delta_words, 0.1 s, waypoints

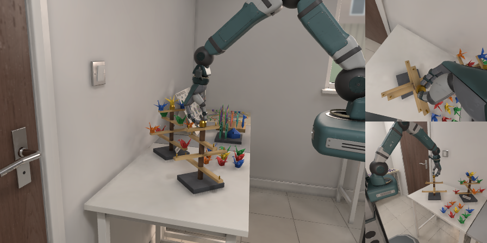R 78 239 1045, 43 86 -28, -73 51 44, 17, tips 14 31 124, 23 61 124, 6 64 126. Base. Camera 506, 1 23 97, 100 -3 0

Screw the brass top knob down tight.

R right 4 down 2 away 2 tipnear 3 cw 30 close 14t503510497i500499501m499495497 B500500500
